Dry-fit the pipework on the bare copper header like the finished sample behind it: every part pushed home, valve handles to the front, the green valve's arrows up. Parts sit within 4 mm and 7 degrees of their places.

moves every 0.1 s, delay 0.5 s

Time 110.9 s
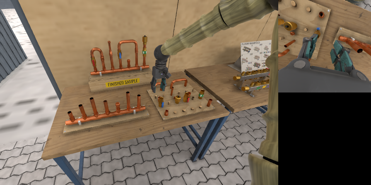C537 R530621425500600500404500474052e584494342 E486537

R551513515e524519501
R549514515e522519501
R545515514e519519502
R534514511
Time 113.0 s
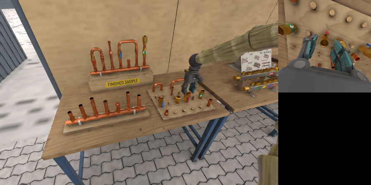C537 R585639442500600500404500474052e611516344 E486537

R500504500
hold
hold
R499499499500500500460
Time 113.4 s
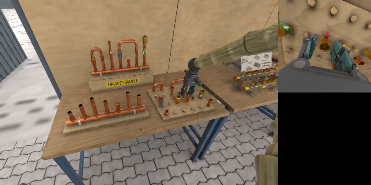C537 R585647442500600500404500474052e610519347 E486537

R499499499500500500460
R499499500500500500460
R500500500500500500464
hold
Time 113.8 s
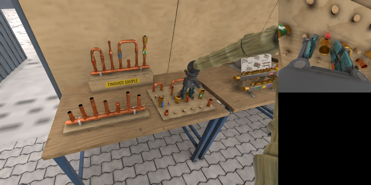C537 R585650442500600500404500474052e610520348 E486537

hold
hold
hold
R499495500e502499498
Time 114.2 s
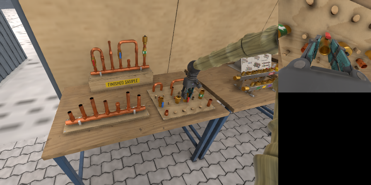C537 R585650442500600500404500474032e610520348 E486537

R499489500e503496496
R499482499
R499477499
R495470498
R490465497
R478463494e493479489
